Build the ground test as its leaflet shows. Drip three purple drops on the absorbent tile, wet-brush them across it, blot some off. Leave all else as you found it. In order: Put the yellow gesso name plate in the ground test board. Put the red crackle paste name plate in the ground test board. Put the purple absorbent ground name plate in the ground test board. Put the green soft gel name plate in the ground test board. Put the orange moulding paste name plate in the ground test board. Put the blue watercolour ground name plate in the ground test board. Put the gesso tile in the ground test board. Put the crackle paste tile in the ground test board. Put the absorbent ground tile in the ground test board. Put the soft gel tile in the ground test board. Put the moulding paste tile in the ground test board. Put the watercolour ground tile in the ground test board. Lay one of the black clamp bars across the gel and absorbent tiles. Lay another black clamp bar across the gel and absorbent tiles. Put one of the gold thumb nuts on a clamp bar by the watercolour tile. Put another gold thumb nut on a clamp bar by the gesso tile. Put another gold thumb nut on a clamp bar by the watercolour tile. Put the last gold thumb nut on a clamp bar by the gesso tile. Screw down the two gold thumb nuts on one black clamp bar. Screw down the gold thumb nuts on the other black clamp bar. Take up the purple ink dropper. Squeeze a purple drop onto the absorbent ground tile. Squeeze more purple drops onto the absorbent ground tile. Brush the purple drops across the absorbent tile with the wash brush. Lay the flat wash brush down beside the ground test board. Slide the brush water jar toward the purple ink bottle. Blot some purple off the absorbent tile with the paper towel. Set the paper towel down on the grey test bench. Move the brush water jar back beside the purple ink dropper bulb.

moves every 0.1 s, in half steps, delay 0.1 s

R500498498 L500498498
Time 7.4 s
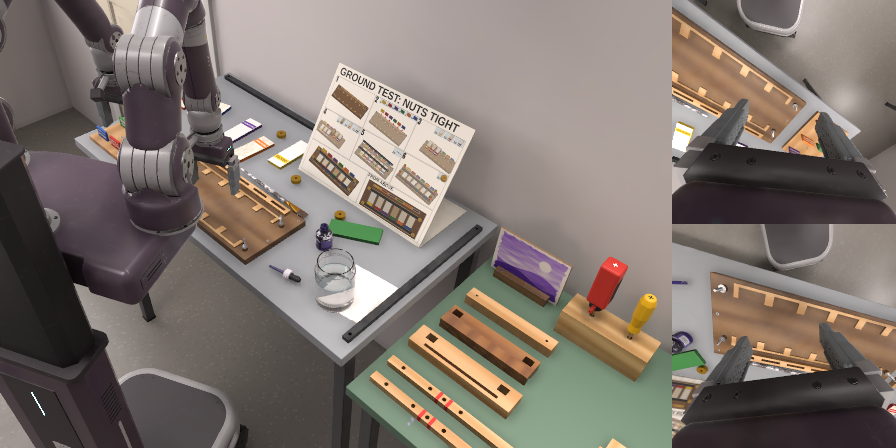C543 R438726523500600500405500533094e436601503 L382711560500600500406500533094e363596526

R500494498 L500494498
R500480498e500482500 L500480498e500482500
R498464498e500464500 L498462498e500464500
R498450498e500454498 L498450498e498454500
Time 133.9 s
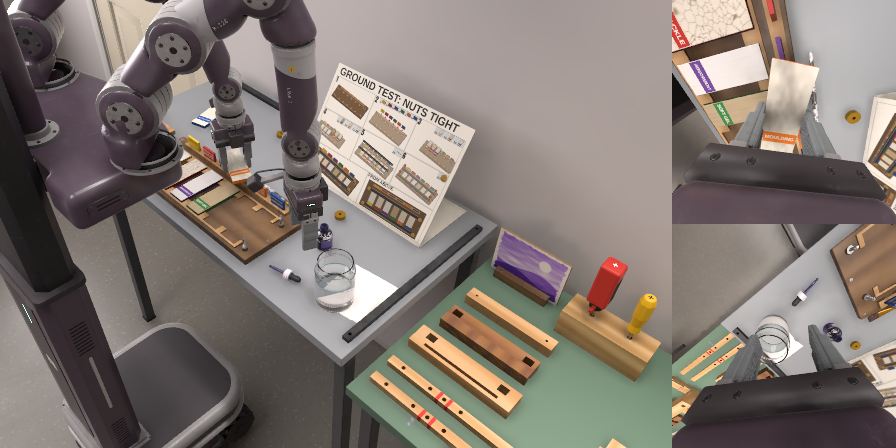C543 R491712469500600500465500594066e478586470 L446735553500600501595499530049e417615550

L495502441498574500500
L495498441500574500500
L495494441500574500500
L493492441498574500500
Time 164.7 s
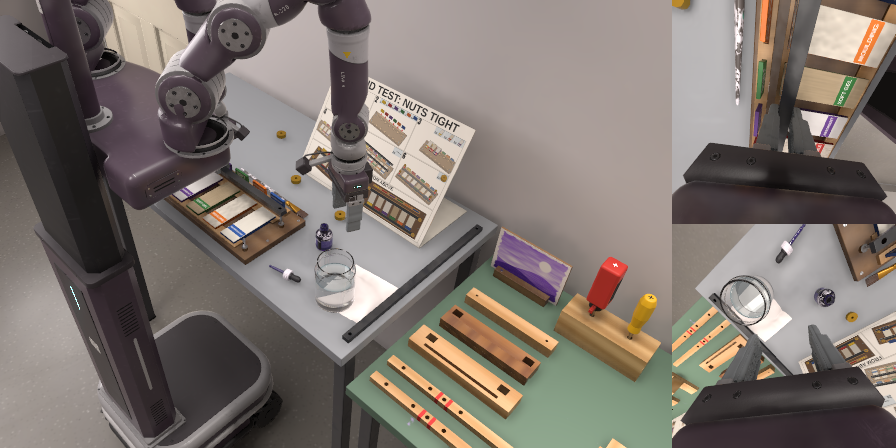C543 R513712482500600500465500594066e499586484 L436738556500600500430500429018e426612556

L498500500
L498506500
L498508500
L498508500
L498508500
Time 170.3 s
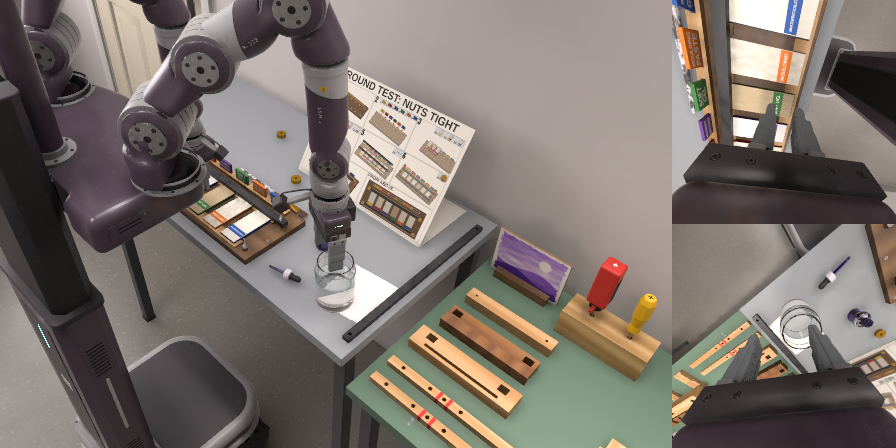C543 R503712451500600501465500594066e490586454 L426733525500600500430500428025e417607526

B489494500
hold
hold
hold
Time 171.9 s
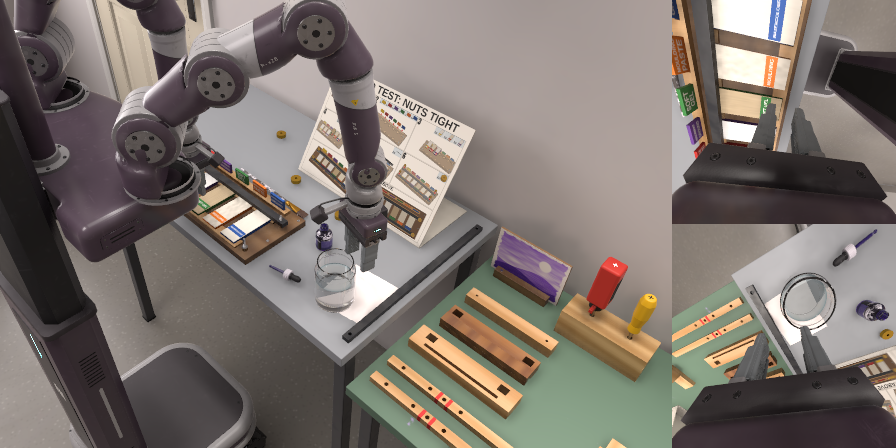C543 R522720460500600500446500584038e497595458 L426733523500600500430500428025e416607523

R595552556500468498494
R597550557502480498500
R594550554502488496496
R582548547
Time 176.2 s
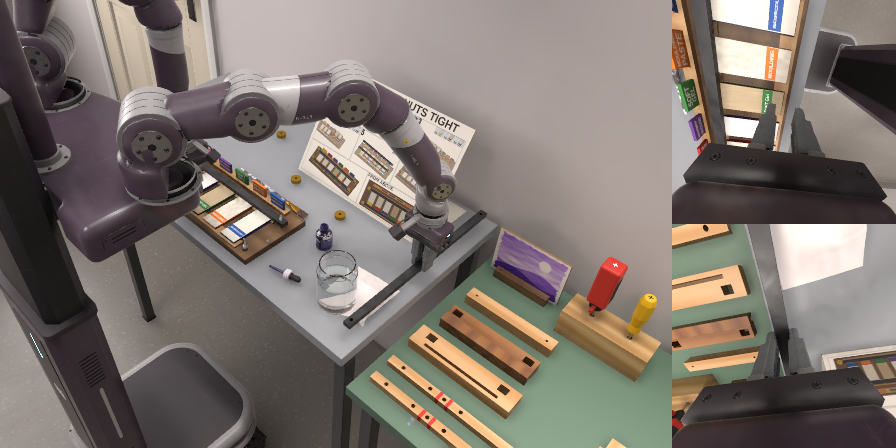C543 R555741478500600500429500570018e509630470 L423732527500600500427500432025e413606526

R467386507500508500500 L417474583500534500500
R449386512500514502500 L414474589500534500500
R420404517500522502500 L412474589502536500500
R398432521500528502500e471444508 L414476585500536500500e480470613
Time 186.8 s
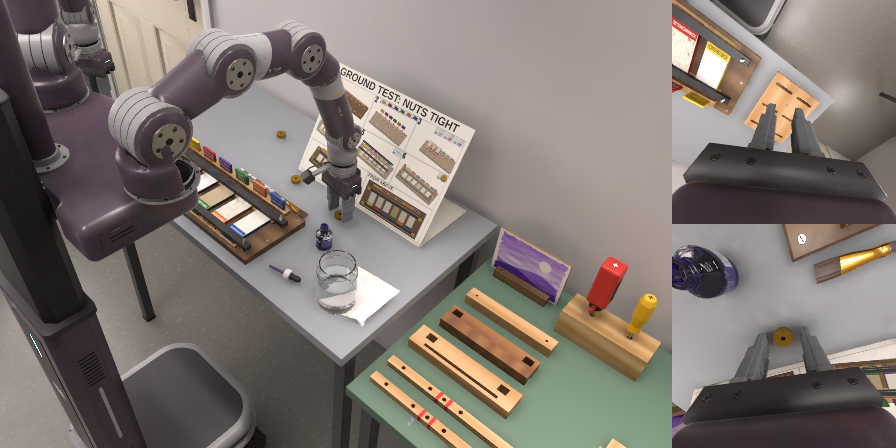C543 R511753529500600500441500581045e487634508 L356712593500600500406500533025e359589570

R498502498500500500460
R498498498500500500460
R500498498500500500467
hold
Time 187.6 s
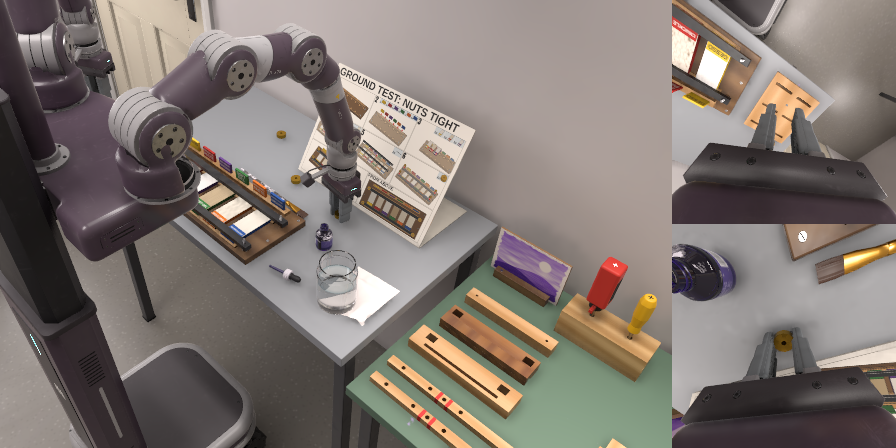C543 R511753529500600500441500581025e487633507 L357712593500600500406500533025e359589570

R451434482
R424438469
R405446462
R395452459
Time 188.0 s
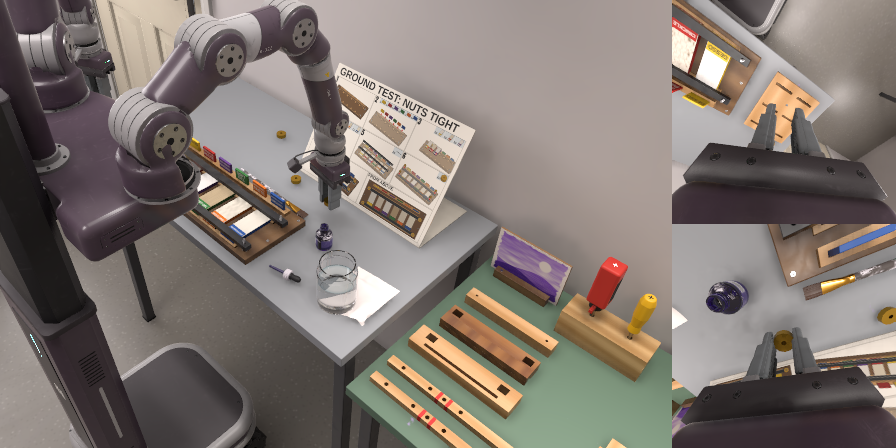C543 R502740526501600501441500581025e482618507 L356712593500600500406500533025e359589570

R397456461
R409470464
R426488470
R458510480
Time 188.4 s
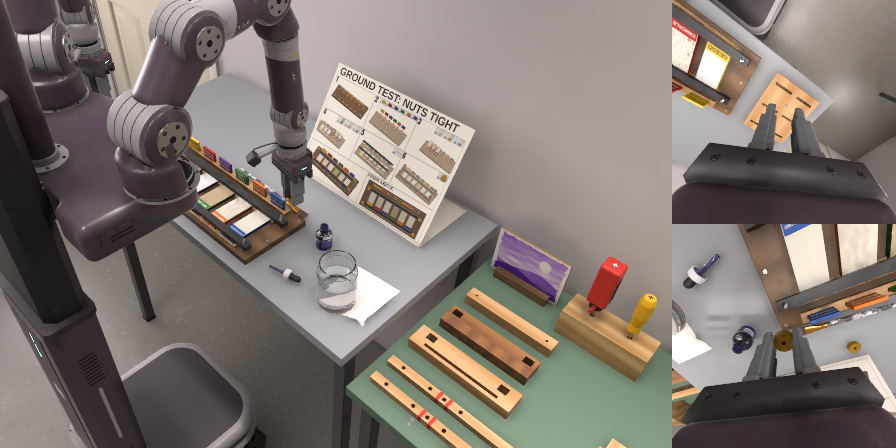C543 R481731519501600501441500581025e471606507 L356712593500600500406500533025e359589570

R483524490e492522501 Le500500502
R496520496
hold
hold
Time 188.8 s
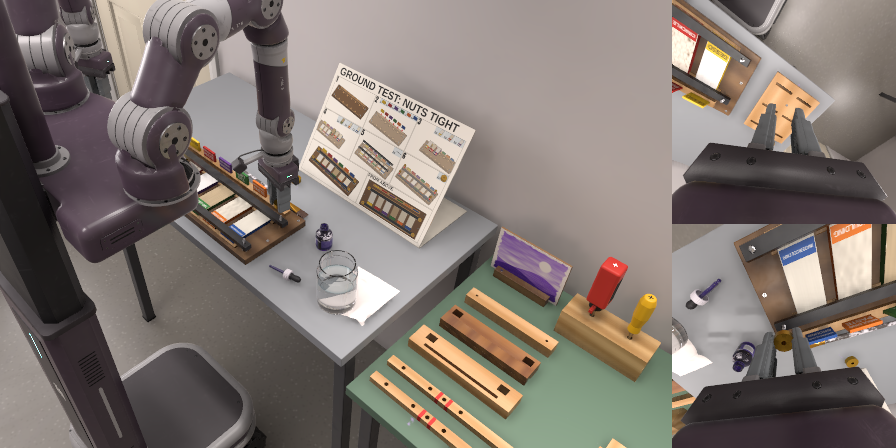C543 R476735517500600500441500581025e469608507 L356712593500600500406500533025e359589571

hold
R500498498
hold
hold
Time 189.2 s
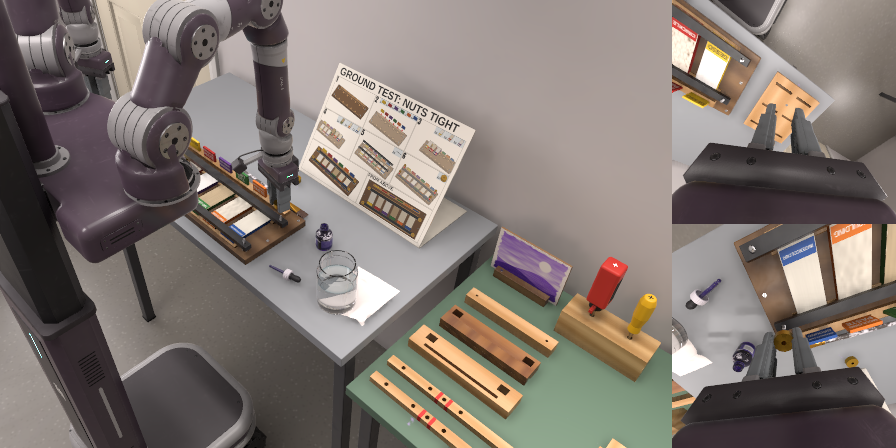C543 R476735517500600500441500581025e469608507 L356712593500600500406500533025e359589571

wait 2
R500500498
R500506498
R500510498
R500510498
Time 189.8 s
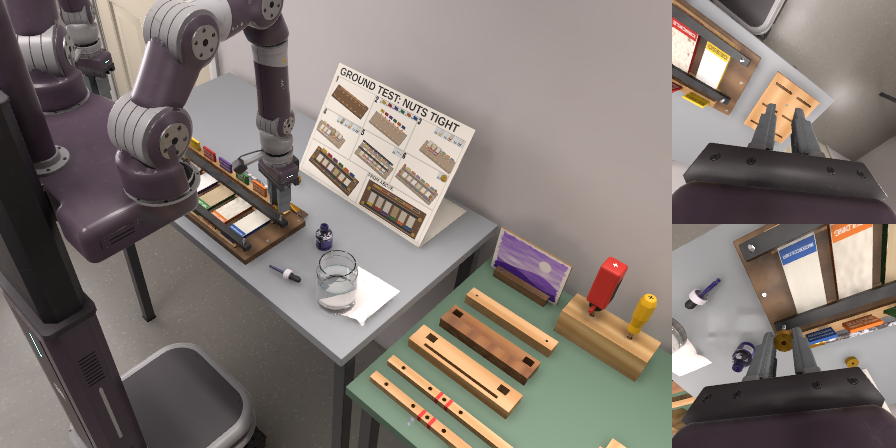C543 R476735517500600500441500581025e469609508 L356712593500600500406500533025e359589571

R500510498
R500510498
R500510498
R500510498
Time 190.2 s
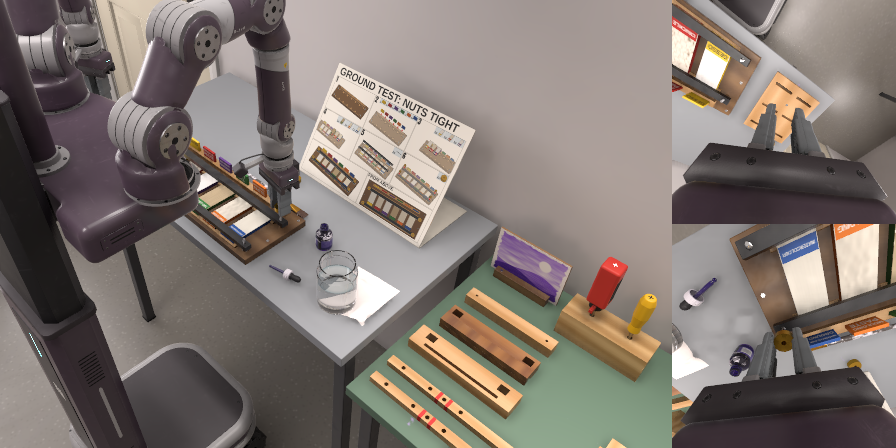C543 R476738517500600500441500581025e470611508 L356712593500600500406500533025e359589571

R500510498
R500510498502500498500
R500510498
R500510498
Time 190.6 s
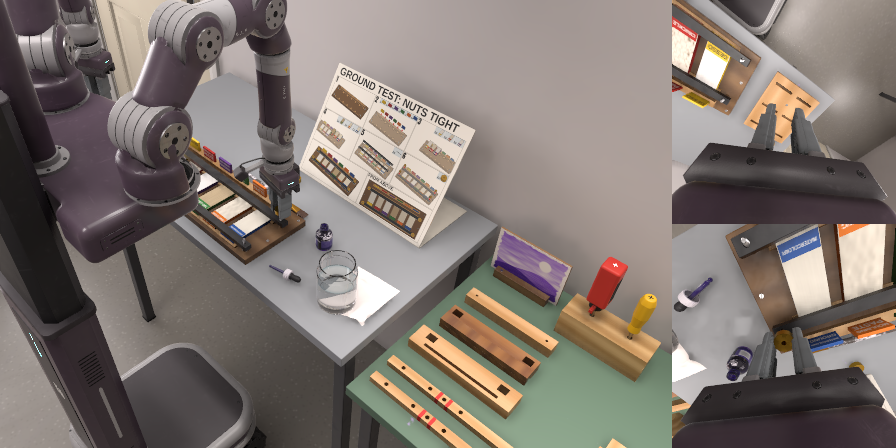C543 R476740517500600500441500581025e470614509 L356712593500600500406500533025e359589571

R500510498500500500500
R500498498
hold
hold
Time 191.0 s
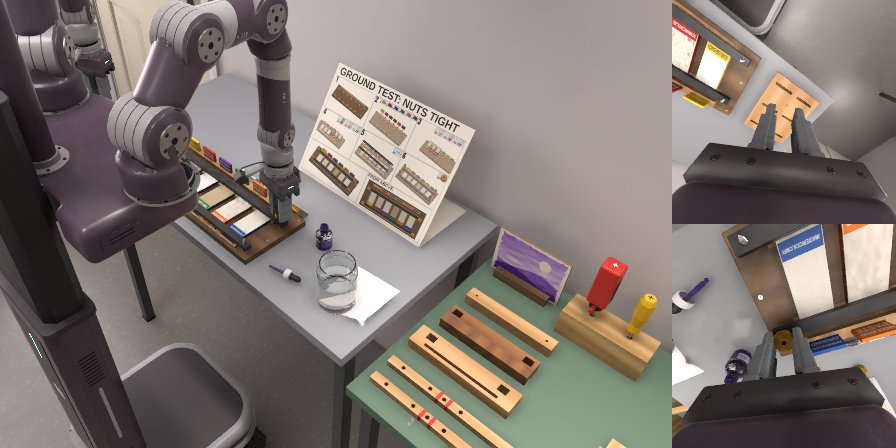C543 R476742517500600501441500581025e470615509 L356712593500600500406500533025e359589571

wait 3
R500498498
R500500498
R498500496
R498502498
R498502500
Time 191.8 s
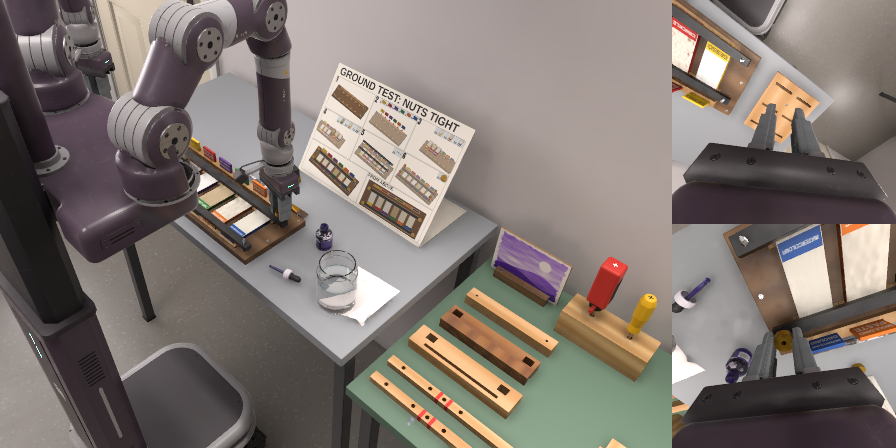C543 R476741517501600501441500581025e470615509 L356712593500600500406500533025e359589571

R500500500
R502500500
hold
R502500500
R502500498
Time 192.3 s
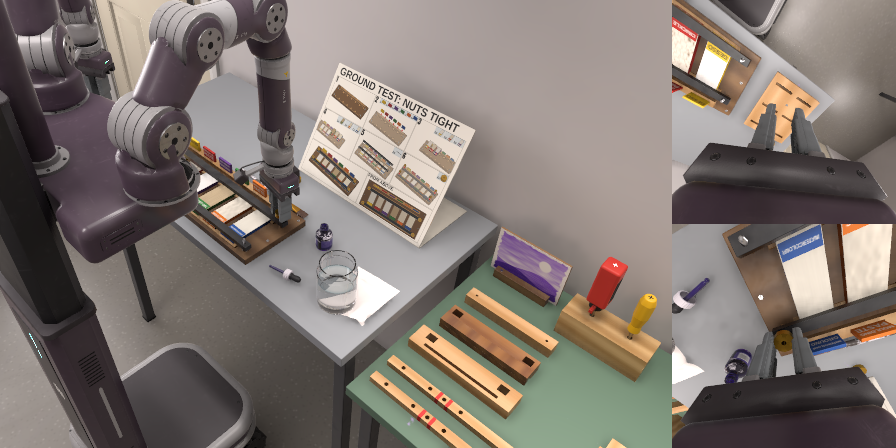C543 R476742517500600500441500581025e470615509 L356712593500600500406500533025e359589571

hold
R502500496
R500502496
hold
R500500498
R500498500
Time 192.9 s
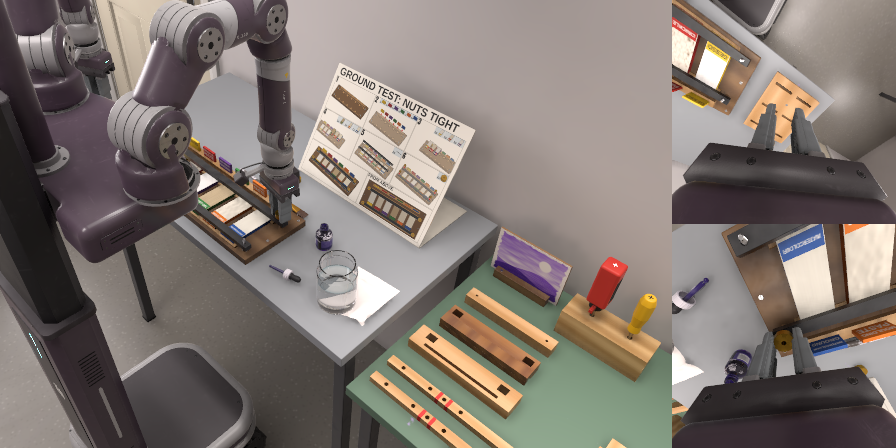C543 R476743517501600501441500581025e471616509 L356712593500600500406500533025e359589571

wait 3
R500500498
hold
R500502498
R500504498
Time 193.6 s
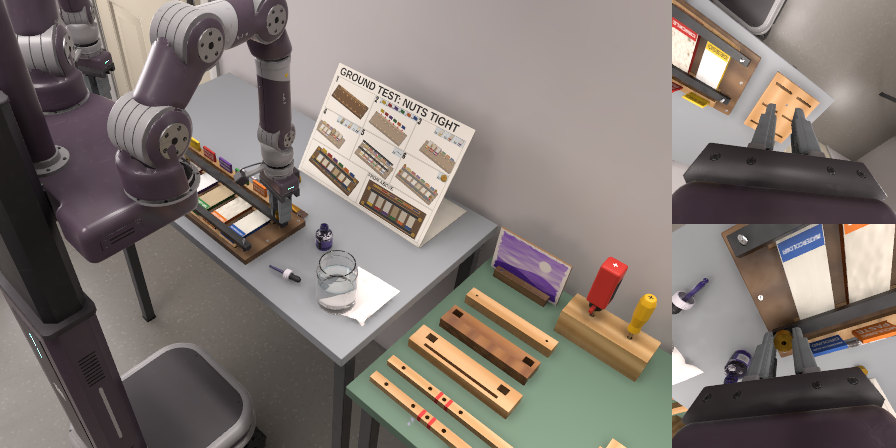C543 R476743517500600500441500581025e471616509 L356712593500600500406500533025e359589571

hold
R500502500
hold
hold
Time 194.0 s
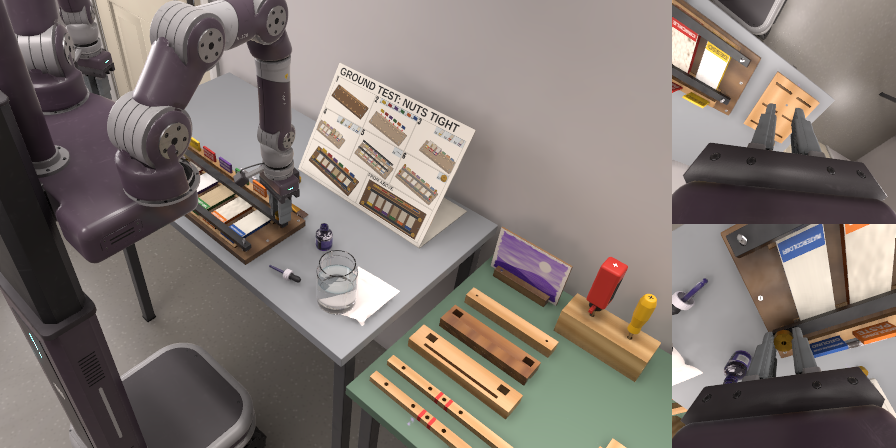C543 R476743517500600500441500581025e471617509 L356712593500600500406500533025e359589571

R500498498
hold
hold
hold
R500500498500500500512 L505506512500504500503
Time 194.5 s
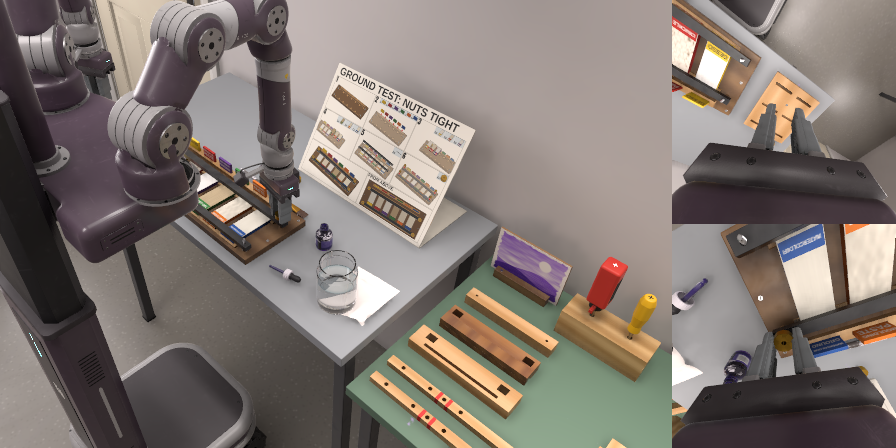C543 R476743517500600500441500581025e471617509 L356712593500600500406500533025e359589571

R500496498 L513518533500508500505
R500480498 L521530554500514500500
R503460492 L528536571500518500504
R513448465500504500500 L531542583502522500500
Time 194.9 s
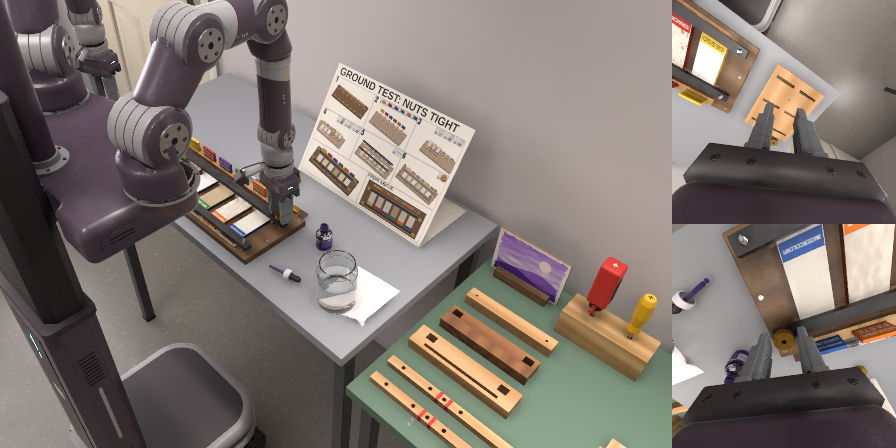C543 R476742517500600500441500581037e470615509 L359716600500600500408500539030e360594576

R526446434500508500500 L534548591502524500504
R534454407500510500500 L538550596502524498500
R541462393500512500500e534462411 L540550596502524498504e511544531
R544464389500512502500e531466400 L538548596504526498500e512542527
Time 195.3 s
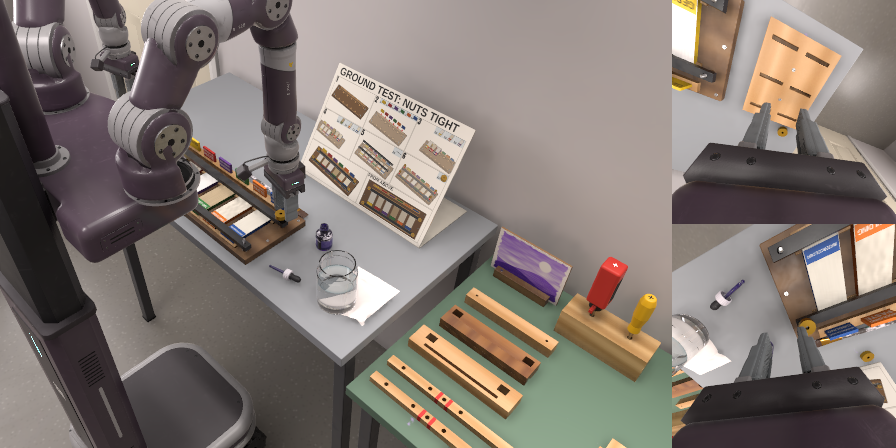C543 R481731505501600501445500583037e474604498 L366726620500600499415500553038e366608587

R544462389498512502500 L536550591502524500500e522584542
R544462391498512502500 L531548579502520500500e519588532
R546462392498514500500e499470396 L523546562502516500500e509548513
R548460390498514500500 L513538535
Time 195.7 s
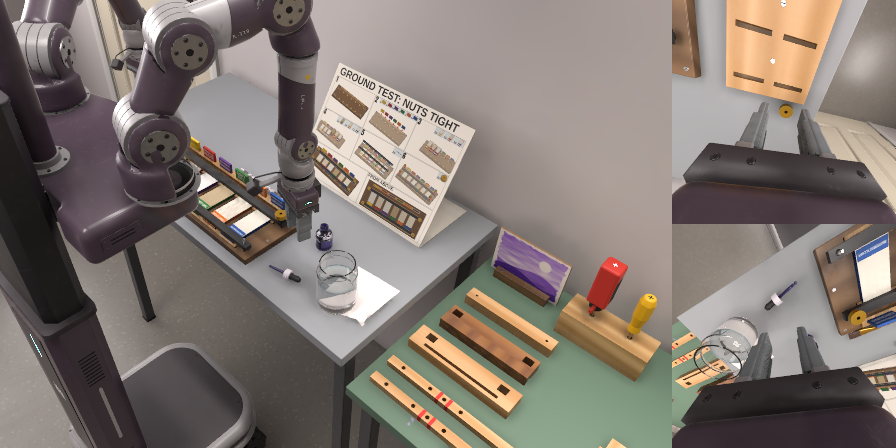C543 R490723479500600501454500589037e483595473 L375738640500600499427500568042e371628598

R546460392500512500500 L505532512502504500503
R541464399500512500500 L500516502
R536472409500510500500
R526478430498508500500
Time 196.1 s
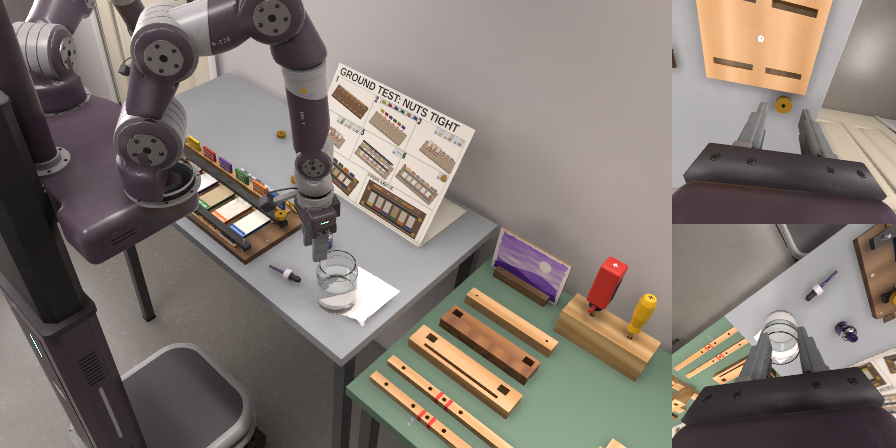C543 R498716460501600501461499592037e481591458 L376744643500600499429500570045e371633599

R518486453 L500498500
R508492475
hold
hold
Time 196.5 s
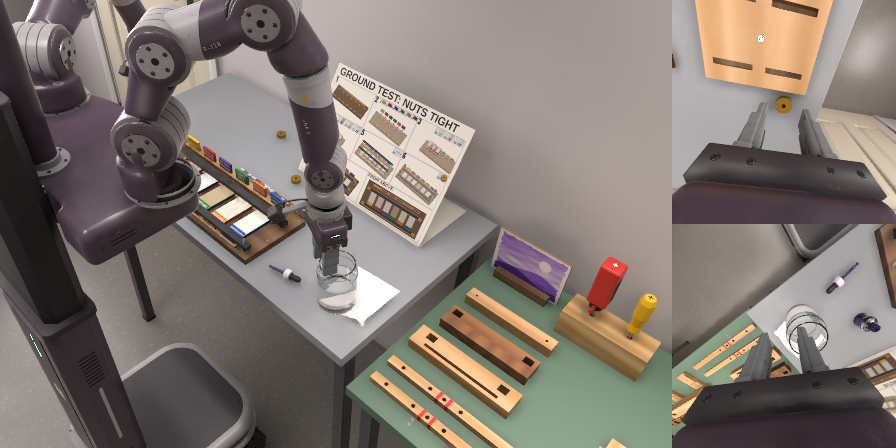C543 R503713449501600501464500593037e480589451 L376744643500600500429500570045e371634599

hold
R500500498500502500500
hold
L498498500
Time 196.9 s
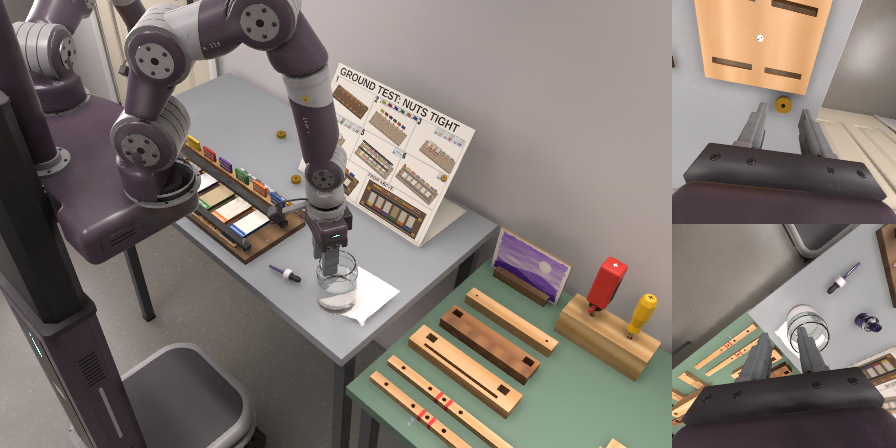C543 R503713449501600500465500594037e480589451 L376744643500600500429500570045e371633599

hold
hold
hold
L500520498500508498500
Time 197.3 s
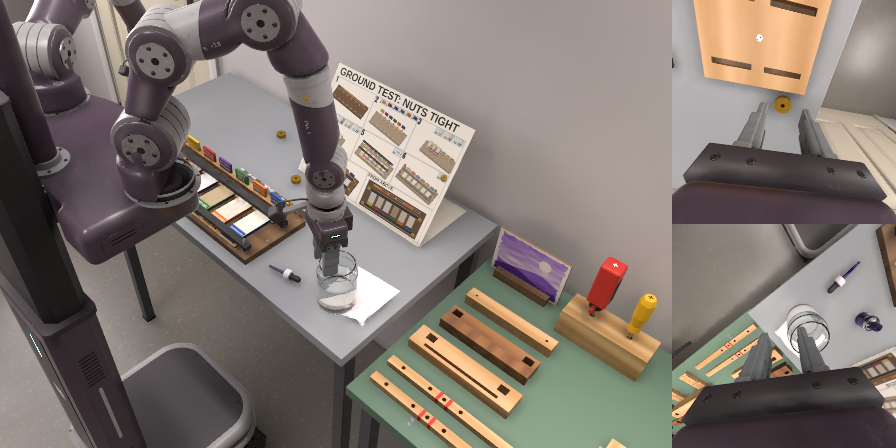C543 R503713449501600500465500594037e480589451 L376744644500600500429500570045e371634599

L500542496500514498500
L500546498502510500500
L498536500502504500500
L498520498
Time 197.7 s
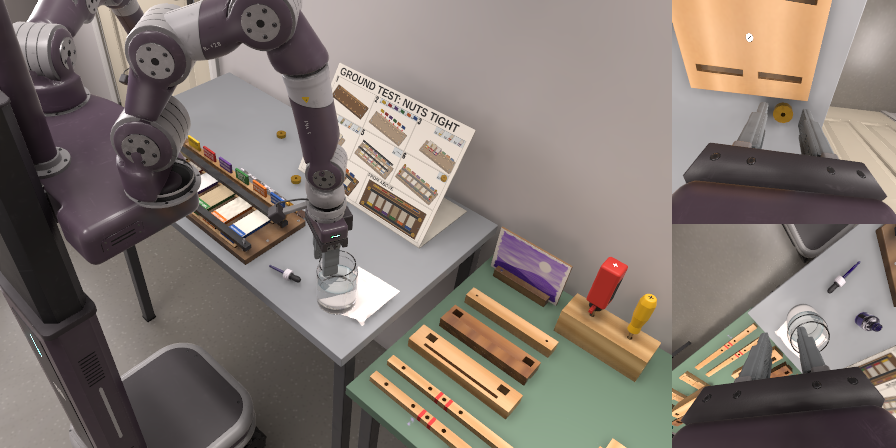C543 R503713449501600500465500594037e480589451 L376752644500600500434500575045e371640600

L498504498500500500460
L500498496500500500460
L500498498500500500460
L500498498500500500490
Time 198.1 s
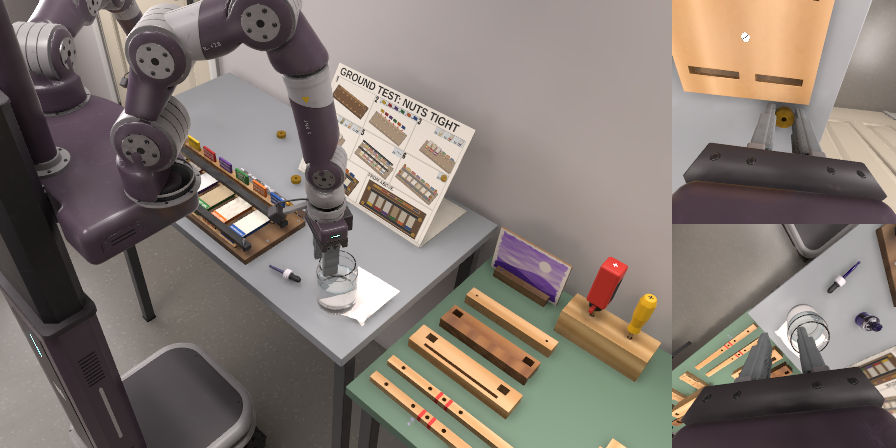C543 R503713449501600500465500594037e480589451 L376754643500600500434500575025e371642600

L500494498500500500490
L498476498502500500490
L499456494
L499444470
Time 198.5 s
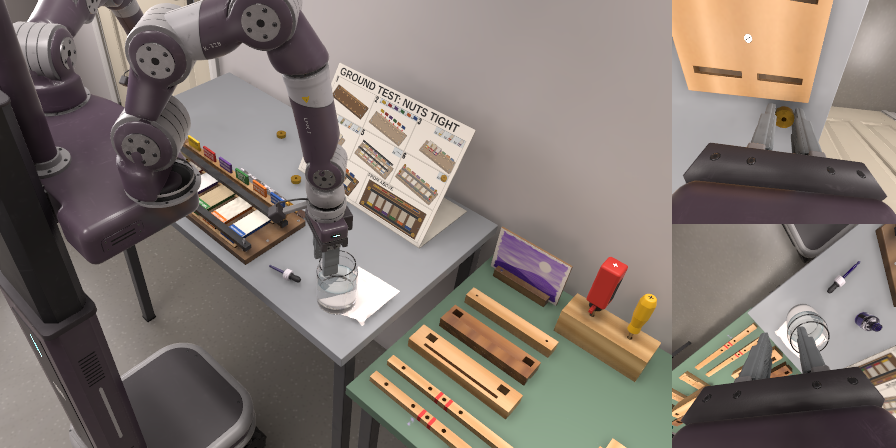C543 R503713449501600500465500594037e480589451 L376751643500600501434499575025e371640600

L499442438498500500500
L500450408
L502462386
L501470376
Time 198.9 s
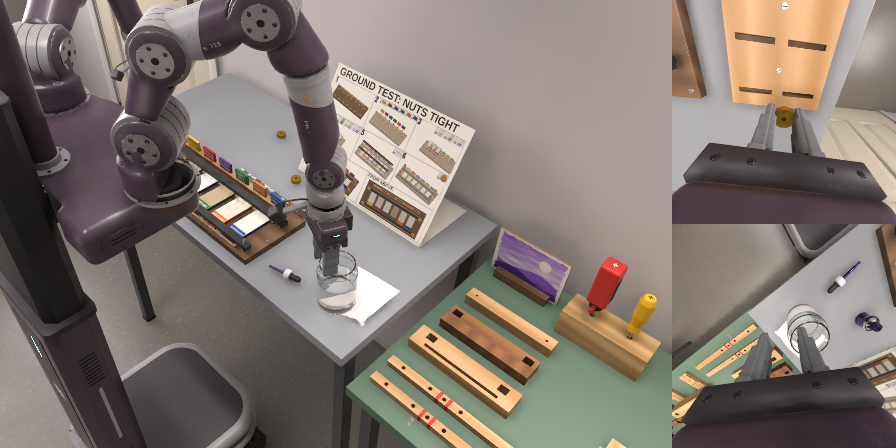C543 R503713449501600500465500594037e480589451 L376740629500600502434499575025e372624596

L501470376
L501470376
L501472376
L499472377
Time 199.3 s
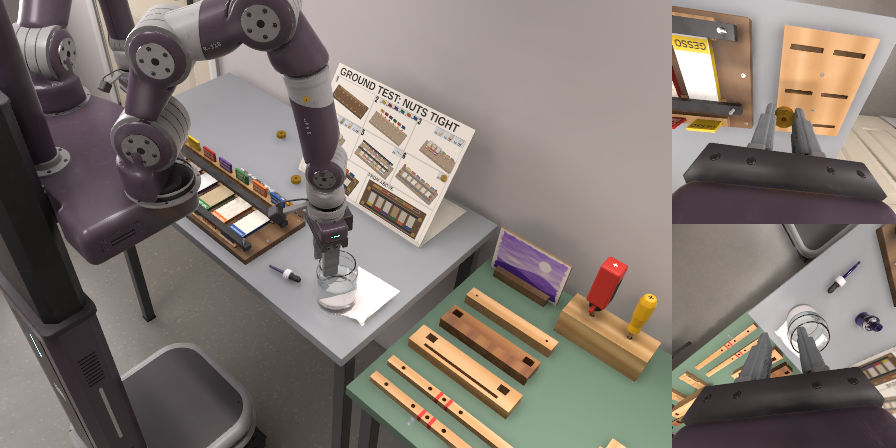C543 R503713449501600500465500594037e481589451 L376733600500600502434499575025e374608586

L498474379
L499484394
L499498416
L498516450
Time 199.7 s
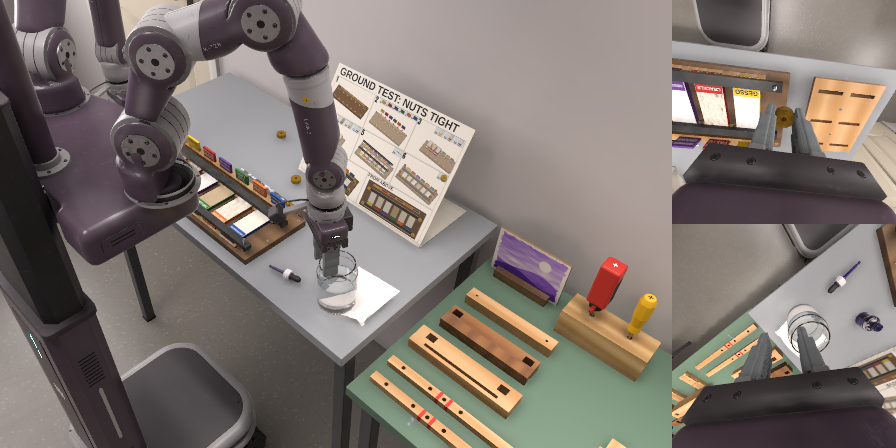C543 R503713449501600500465500594037e481589451 L376730580500600501434499575025e376603580

L500528480
L498520496
R498498500 Le470510377
Le471502373
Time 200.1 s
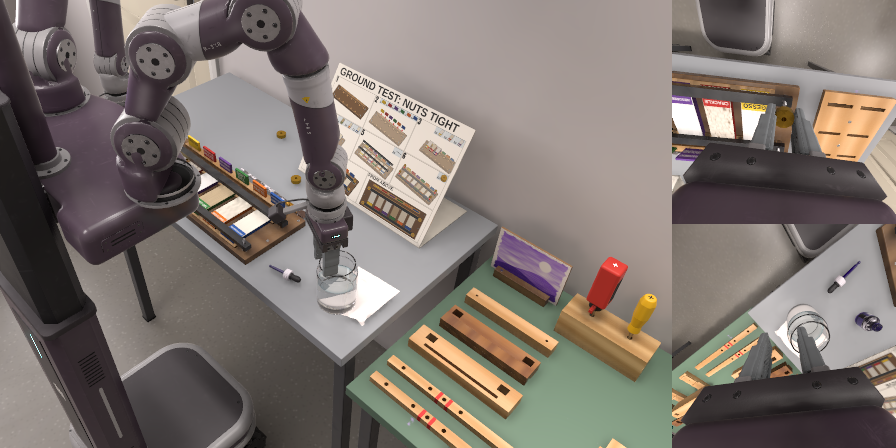C543 R503713449501600500465500594037e480589451 L376734575500600500434500575025e377608581

Le482498404
Le482498404
L500500500
Le473504373
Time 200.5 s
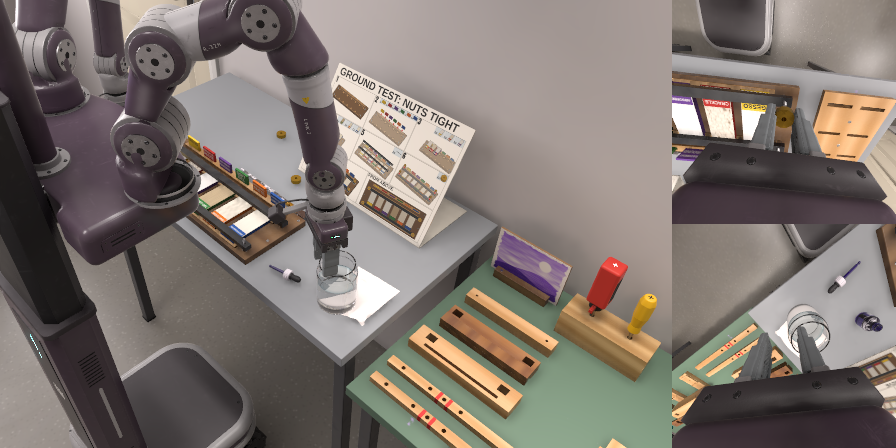C543 R503713449501600500465500594037e480589451 L376734575500600501434500575025e377608581

Le471502373
Le471502373
Le471502373
Le471502373
Le471502373
Le471502373
Le471502373
Le471502373
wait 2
L498500500
L498506500
L498510500
